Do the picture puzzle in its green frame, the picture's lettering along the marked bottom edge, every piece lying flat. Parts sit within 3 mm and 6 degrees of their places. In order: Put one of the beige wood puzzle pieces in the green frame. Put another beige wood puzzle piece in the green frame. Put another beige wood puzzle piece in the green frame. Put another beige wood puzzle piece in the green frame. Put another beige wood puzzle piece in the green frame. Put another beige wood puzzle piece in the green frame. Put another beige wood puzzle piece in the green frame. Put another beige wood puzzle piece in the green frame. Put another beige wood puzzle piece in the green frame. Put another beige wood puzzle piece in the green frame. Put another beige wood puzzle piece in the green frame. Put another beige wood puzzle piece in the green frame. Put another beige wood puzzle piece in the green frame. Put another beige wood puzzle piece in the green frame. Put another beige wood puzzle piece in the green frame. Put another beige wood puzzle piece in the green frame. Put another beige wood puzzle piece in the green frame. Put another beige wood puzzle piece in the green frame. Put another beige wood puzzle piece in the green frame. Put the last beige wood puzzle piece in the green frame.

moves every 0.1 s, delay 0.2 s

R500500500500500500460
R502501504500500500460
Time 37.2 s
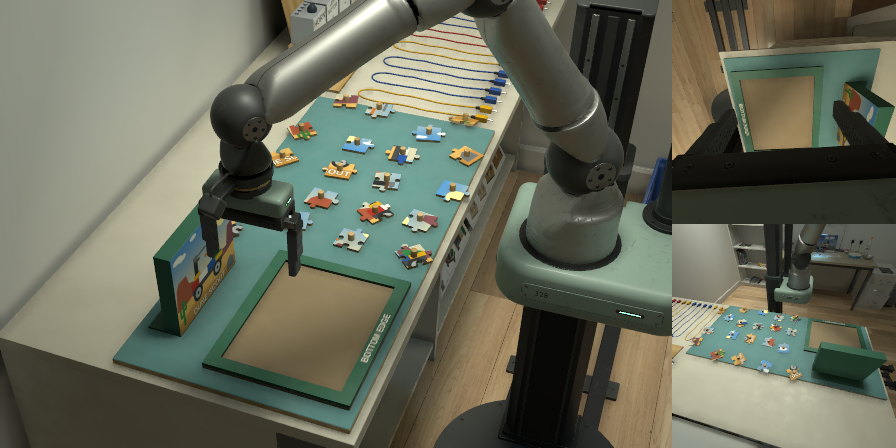C538 R472715503500600500406500534110e548631545

R505503509500501500460
R510507520500503500460
R515511532499505500460
R521514543499506500500
R525517549499507500500
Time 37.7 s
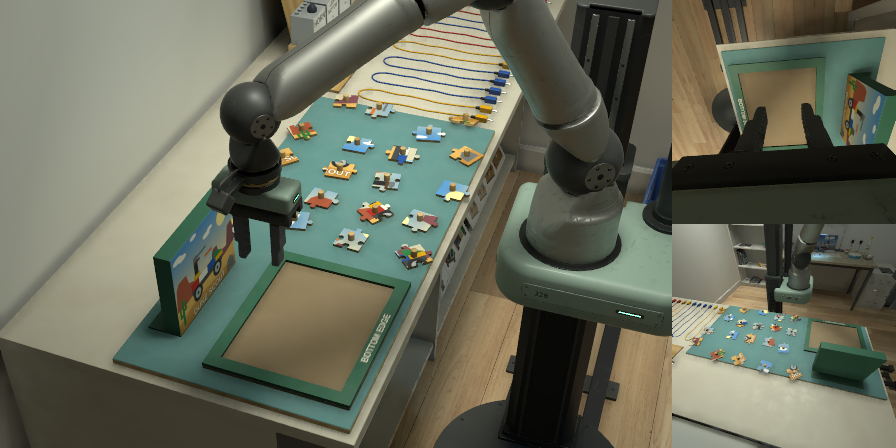C538 R476718511500600499407500538028e552628549

R526518552499508500500
R526517554499508500500
R527517553499508500500
R527517553499508499500
R527517553499507499500
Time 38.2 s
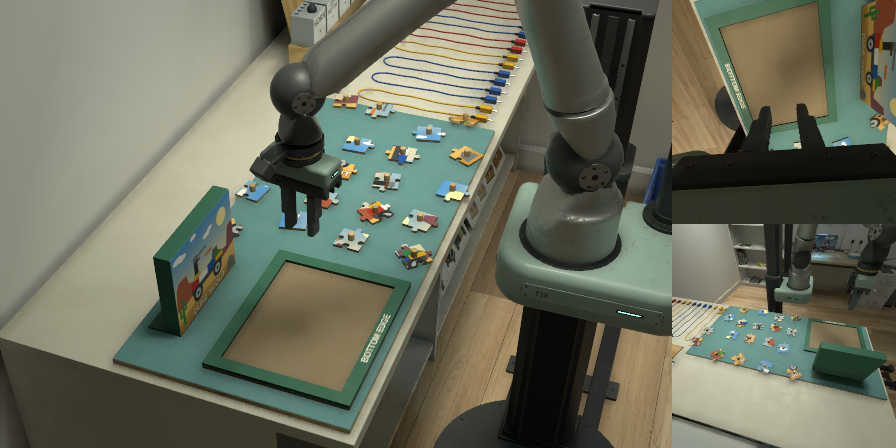C538 R490728541499600497414501551028e566621558

R526516553499507499500
R527515553499508499500
R527516553499508499500
R526515553498508499500
R526515553498508498500
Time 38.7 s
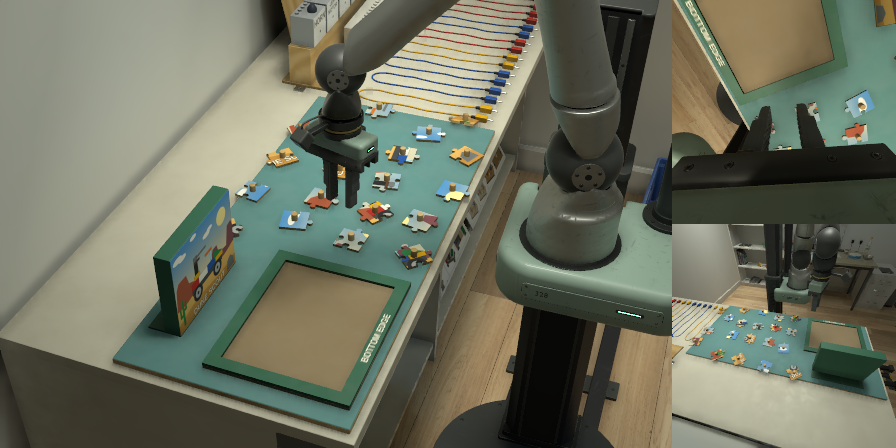C538 R505737571500600494423504563028e572620564

R527515553499507498500
R527514553499507499500
R527513553499508499500
R527513552499508498500e493505524
R526513552498507498500e491507527
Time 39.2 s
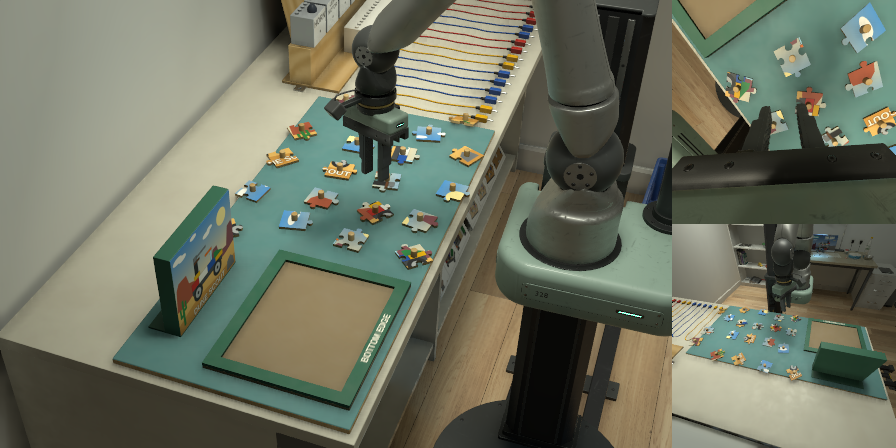C538 R520745601501600490433508574028e570621572

R526513553498507498500
R527512553498507498500
R527511553499508498500
R527511553499508498500
R526510552498507498500
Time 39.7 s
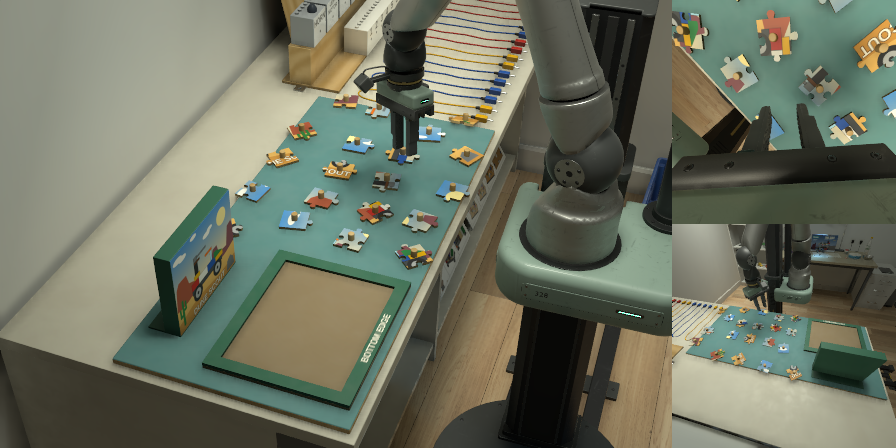C538 R534752630503599486445514582028e565626588

R527509553498507497500
R527509553498507497500
R527509553498507498500
R527508553498507498500
R526507552498507497500
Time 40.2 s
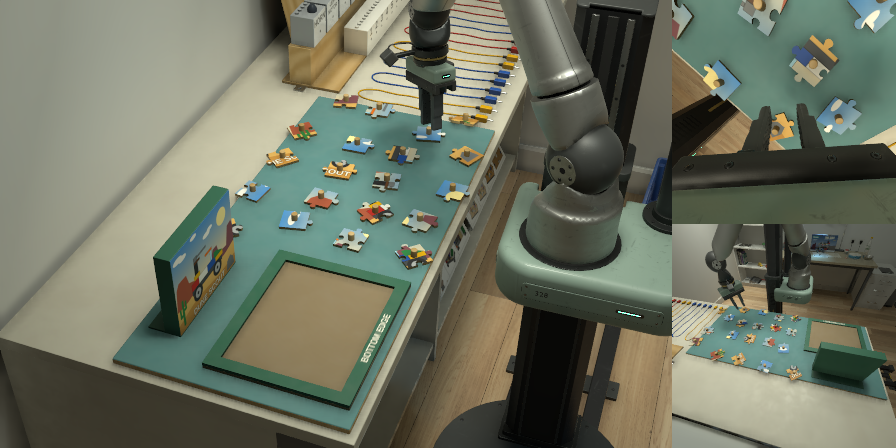C538 R549758660505598480457520588028e561637609

R526507552497507497500
R525506549498507497500
R523504543498506498500e501530529
R517503532499504498500e496526521
R510503521500503499500e496518513
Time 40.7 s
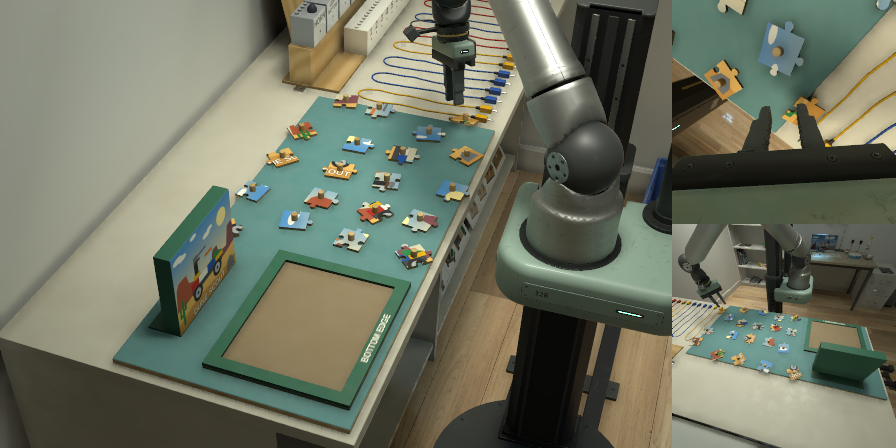C538 R563761688507596474470527592028e562654628

R505505511
R502510504500500500500
R500509500
hold
hold
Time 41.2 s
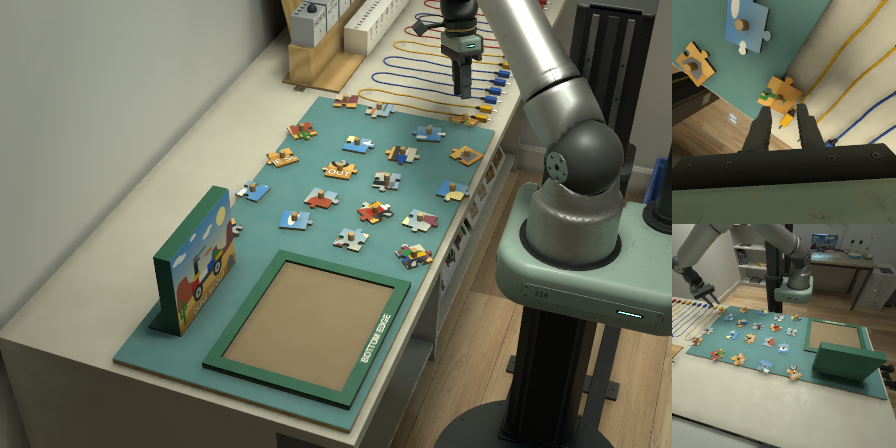C538 R566764694508596473473528592028e561660633

R500500500
hold
R502504498
R504509496e495502499
R506513494501500500500
R506513493
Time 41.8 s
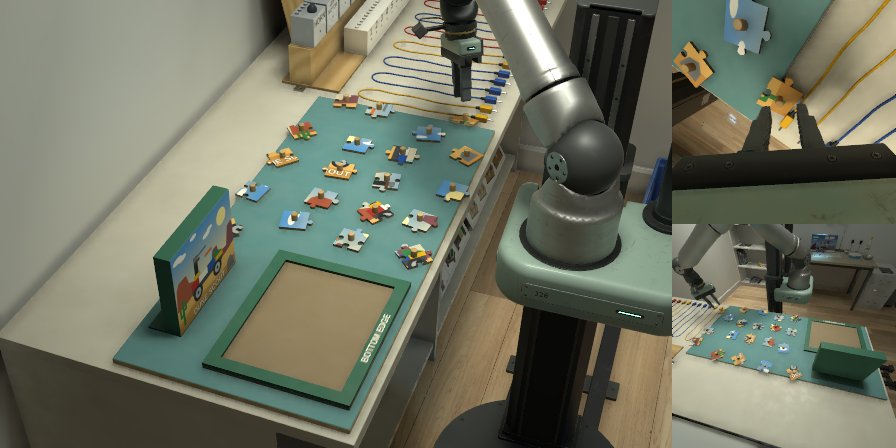C538 R567766693508596474473528592028e560661633

R505511494
R501510496
R499509497
R498508498
R499506498
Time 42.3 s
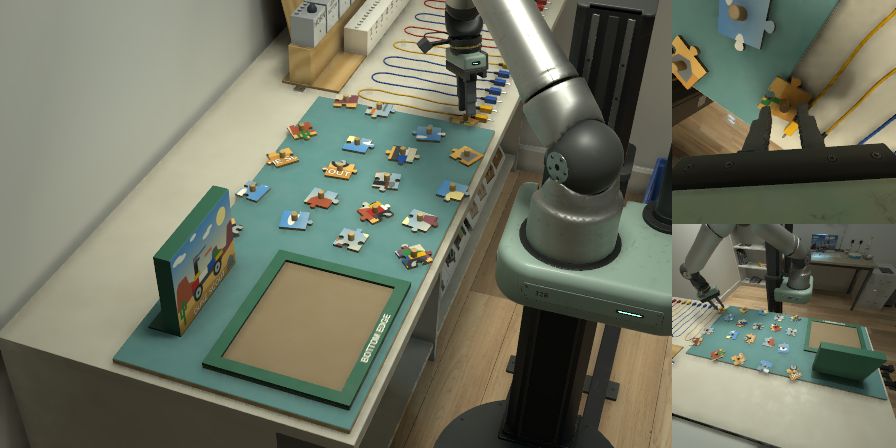C538 R569772690508596474473527592028e559661633

hold
R500500500
hold
R500500500500501501472
hold
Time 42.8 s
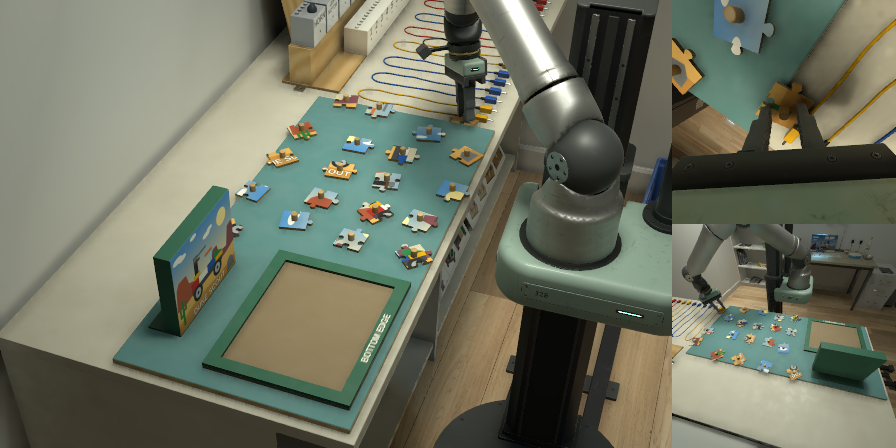C538 R568774690508596474473527592028e559662633

R500500500500500500500
R500500500
hold
R501493502
R502483505
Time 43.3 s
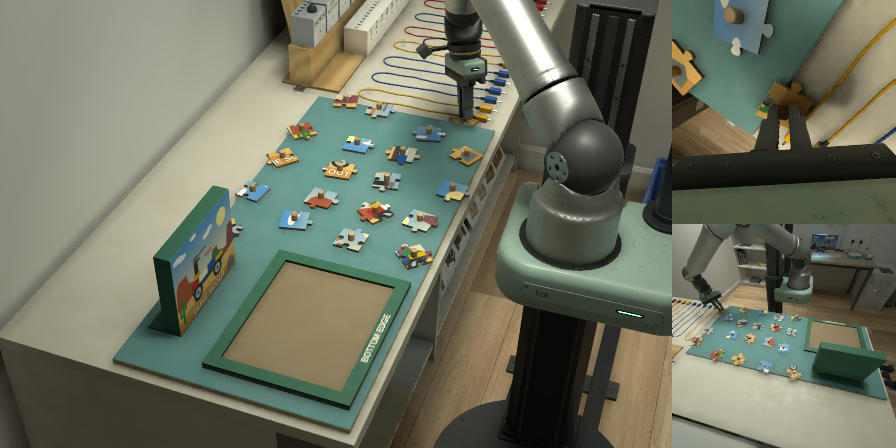C538 R568774690507596474473527593011e559662633

R500478499500501499500
R495478487500502499500
R489483473501505498500
R486489462501508497500
R482494453500510496500
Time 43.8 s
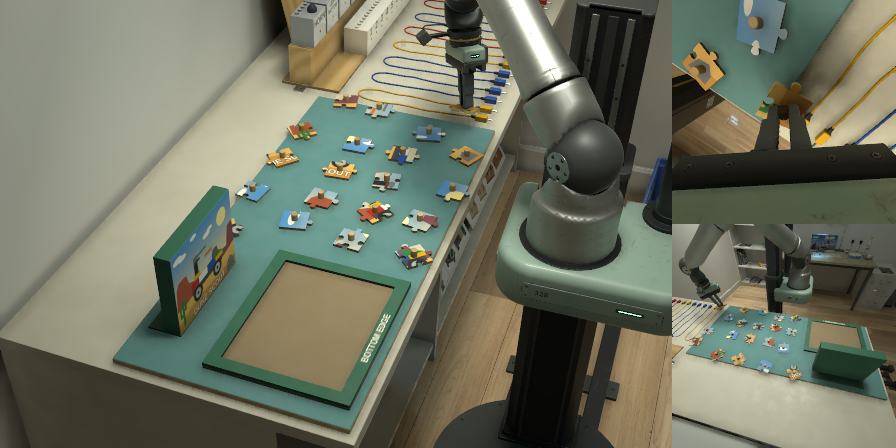C538 R566764684508597475478526594011e559654626

R479498445500512495500
R478500441501513495500
R478500441501513495500
R478499441501514495500
R477499441501514495500
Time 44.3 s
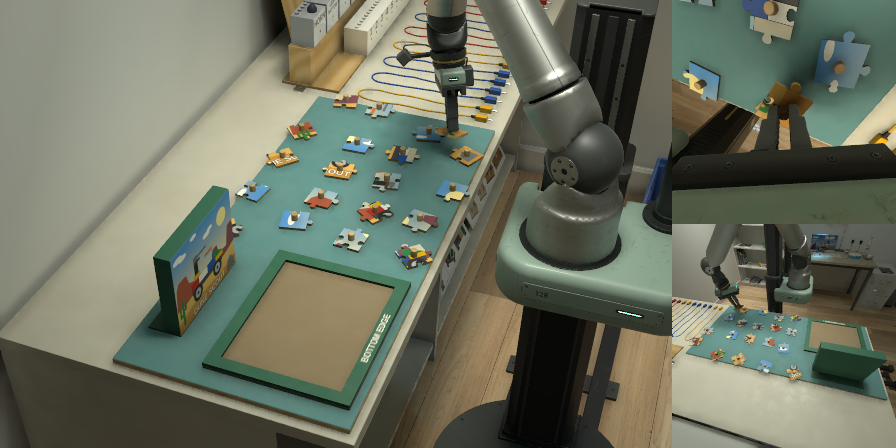C538 R555763654510596475502525597011e552641606

R477500440500513496500
R478500441500513496500
R478500441501513496500
R477500440502514496500
R477499441501514496500
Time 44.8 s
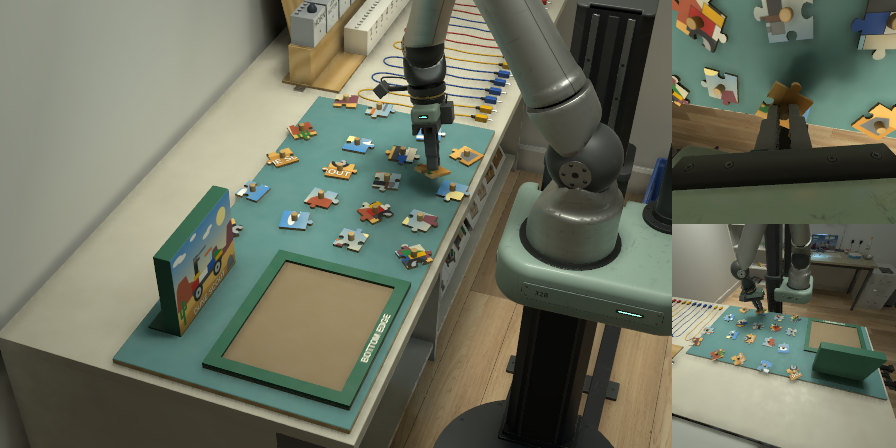C538 R543763621512596475529521593011e549632585

R477499441501514497500
R477500441501514497500
R478500441501514497500
R478500441502513497500
R477500441502513497500
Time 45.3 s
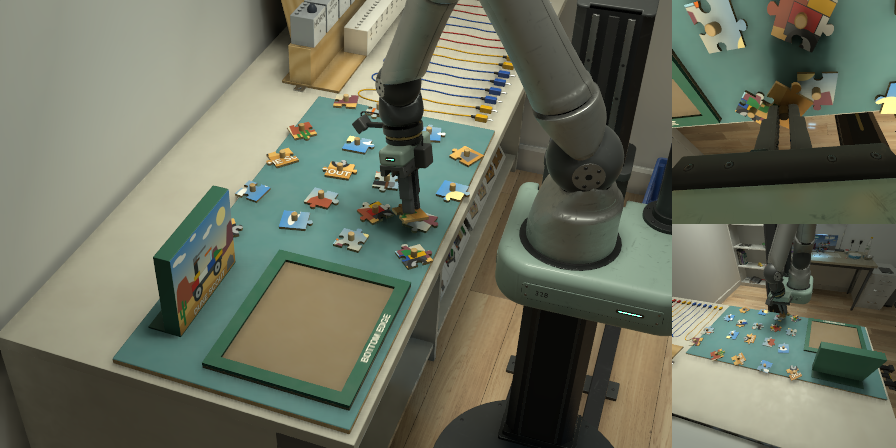C538 R531763587512596475555515582011e551628566

R477500441501514498500
R476500442501515498500
R477500441502514498500
R477500441502514498500
R476499441502514498500e501506467
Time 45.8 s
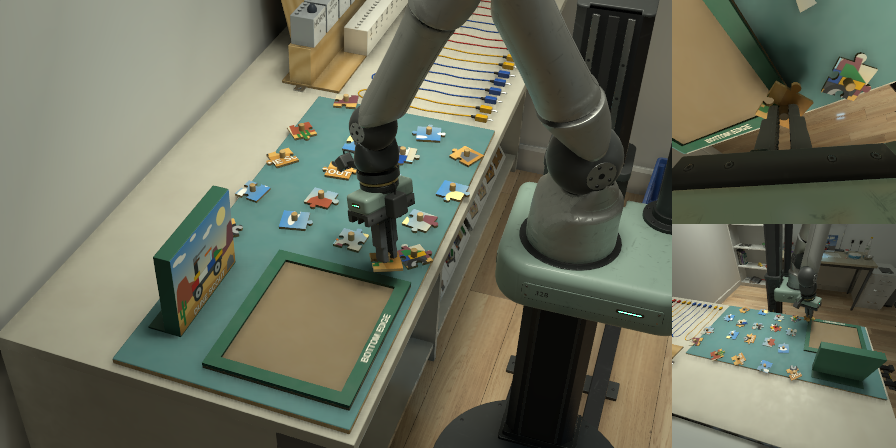C538 R518763554510597477575508566011e553627549

R476500441502514498500e501508465
R477500441502514499500
R477500441502514499500
R478501445502513499500
R480502452502512499500
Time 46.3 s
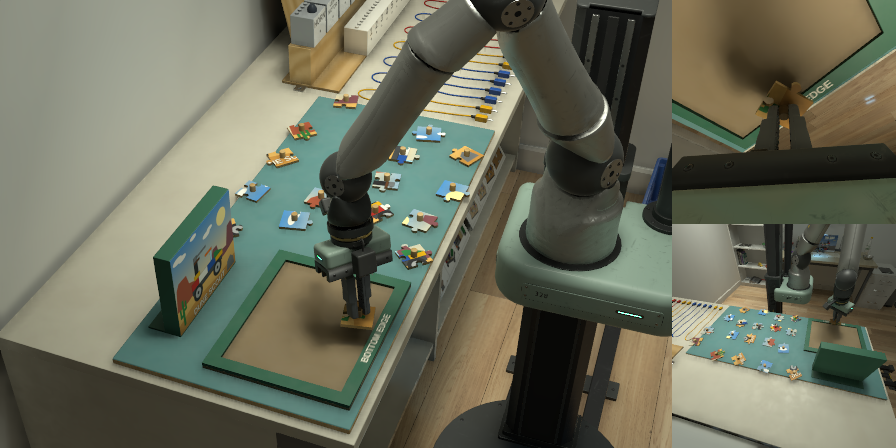C538 R506763520508597479590502543011e554632530

R485504464501509500500
R490507477500506500500
R495510489
R498512496500501500500
R499509500
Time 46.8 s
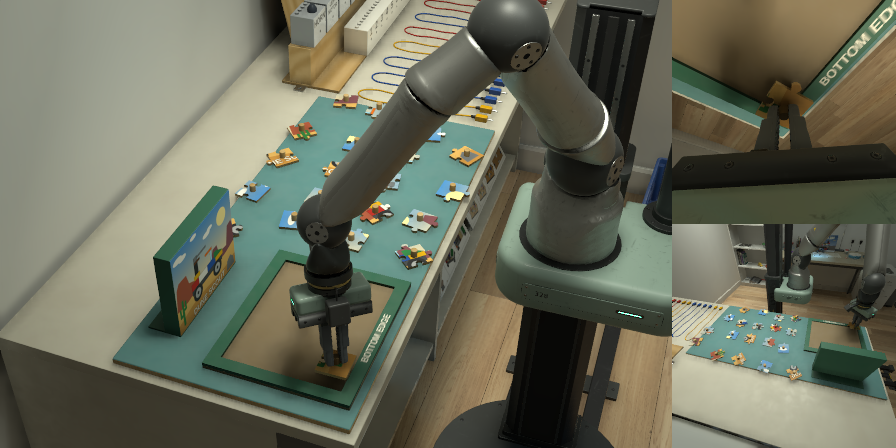C538 R499766503506598480595500530011e552638519

R500504501
hold
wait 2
R501501500
R503502500500501500500
R504503500500502500500
